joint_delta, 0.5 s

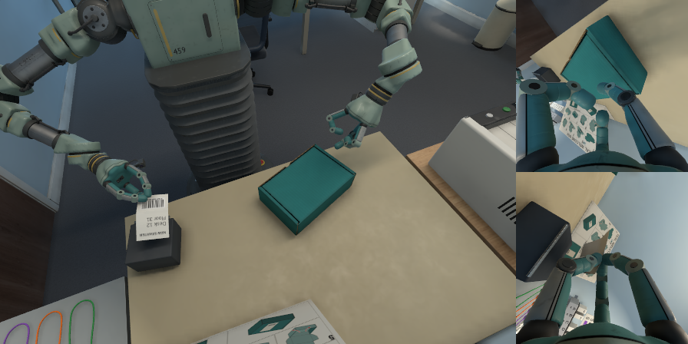R joints 31 76 -73 125 91 24 -45, 448 -221 155, 75 65 -14, 11 9 99, 0, tips 0 -8 146, 5 4 146, -6 4 146. L joints 60 76 -69 105 131 -74 -40, 436 328 137, 12 -56 -82, -14 81 -57, 9, tips 0 0 147, 16 -9 108, -17 -9 109. Torso joints 371. Base. Camera 859 8 704, -58 10 -81, 27 96 -7

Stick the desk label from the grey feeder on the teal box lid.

R694338370500863445258501t500512493i485490490m514492490 L500500500501500500500501i500500500m500500500 B500500500
